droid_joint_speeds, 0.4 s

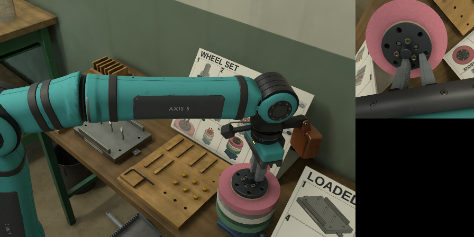R joints 58 3 92 0 86 -6, 396 -527 1011, 1 0 -100, 79 61 1, 18. Base. Camera -211 -608 1644, 70 34 -62, 44 -90 0

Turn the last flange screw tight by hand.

[-0.02, -0.01, 0.02, -0.01, -0.01, -1.97, 0.88, 0.000, 0.000, 0.000]
